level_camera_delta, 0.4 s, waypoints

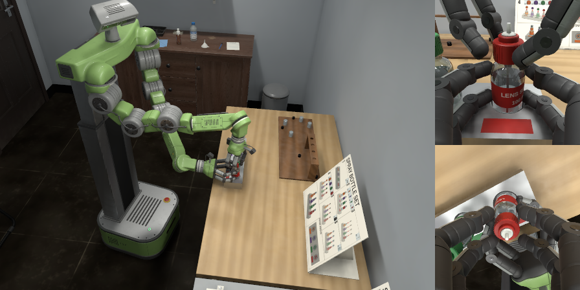R 106 1136 1203, -1 100 1, -54 0 -84, 25, tips 19 -21 147, 18 20 146, -18 20 147, -18 -20 146. L 103 1184 1204, 99 8 -11, -11 1 -99, 29, tips 19 23 146, 18 -23 146, -18 -23 146, -18 24 146. Base. Camera 1254, 1 65 76, 100 -2 0

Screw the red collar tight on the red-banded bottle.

R500499500501489500509t500496500i500505500m500504500r500495500 L500501500500500500485t500484494i500524491m500525490r500475491 B500500500
